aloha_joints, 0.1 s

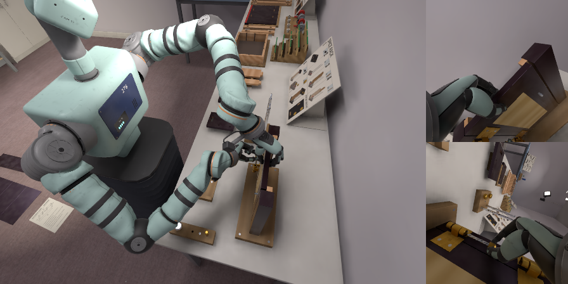R joints 42 25 -41 104 52 -51 -47, 526 28 175, 84 18 -51, -20 98 1, 3, tips 13 28 104, 13 49 105, 5 38 53. L joints 112 23 -93 74 -123 80 -124, 554 -69 295, -2 -1 -100, -100 1 2, 10, tips 13 -31 104, 18 -54 105, 4 -54 105. Torso joints 328. Base. Camera 516 -396 795, -20 58 -79, 96 26 -6
[1.963, 0.405, -1.623, 1.292, -2.155, 1.394, -2.159, 0.12, 0.013, -0.031, 0.104, 0.018, -0.054, 0.105, 0.004, -0.054, 0.105, 0.726, 0.444, -0.723, 1.807, 0.906, -0.895, -0.827, 0.03, 0.013, 0.028, 0.104, 0.013, 0.049, 0.105, 0.005, 0.038, 0.053, 0.328, 0.000, 0.000, 0.000]

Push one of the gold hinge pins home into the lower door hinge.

[1.966, 0.406, -1.621, 1.292, -2.154, 1.396, -2.162, 0.00, 0.014, -0.048, 0.098, 0.017, -0.044, 0.102, 0.004, -0.047, 0.102, 0.710, 0.432, -0.712, 1.805, 0.907, -0.906, -0.846, 0.00, 0.014, 0.039, 0.100, 0.015, 0.038, 0.102, 0.005, 0.038, 0.052, 0.328, 0.000, 0.000, 0.000]
